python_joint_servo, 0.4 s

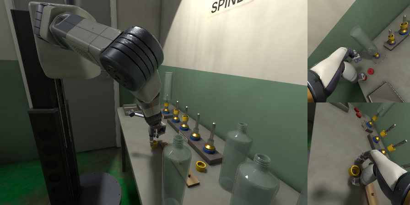R joints 72 45 -123 106 33 -15 34, 416 -116 763, 1 2 -100, 43 90 2, 60, tips 15 9 124, 24 84 126, 6 84 125, -10 40 66, -21 39 59. L joints 85 89 -89 134 58 -62 52, 440 340 1033, 0 0 -100, -100 0 0, 44, tips 16 -17 124, 24 -76 125, 6 -77 125, -10 -40 66, -21 -39 59. Torso joints 748. Base. Camera 304 -748 1166, 15 94 -30, 99 -15 4
right.servo_j([1.258, 0.789, -2.153, 1.849, 0.583, -0.267, 0.590])
right.gripper.move(0.060)
right.move_thumb(0.015, 0.009, 0.124)
right.move_index(0.024, 0.084, 0.126)
right.move_middle(0.006, 0.084, 0.125)
right.move_ring(-0.010, 0.040, 0.066)
right.move_little(-0.021, 0.039, 0.059)
left.servo_j([1.479, 1.559, -1.557, 2.335, 1.017, -1.077, 0.915])
left.gripper.move(0.044)
left.move_thumb(0.016, -0.017, 0.124)
left.move_index(0.024, -0.076, 0.125)
left.move_middle(0.006, -0.077, 0.125)
left.move_ring(-0.010, -0.040, 0.066)
left.move_little(-0.021, -0.039, 0.059)
torso.move(0.748)
base.move(0.000, 0.000, 0.000)

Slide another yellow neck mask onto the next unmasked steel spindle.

right.servo_j([1.209, 0.768, -2.136, 1.797, 0.561, -0.256, 0.588])
right.gripper.move(0.044)
right.move_thumb(0.015, 0.018, 0.124)
right.move_index(0.024, 0.076, 0.126)
right.move_middle(0.006, 0.075, 0.126)
left.move_thumb(0.015, -0.017, 0.124)
left.move_little(-0.021, -0.039, 0.060)
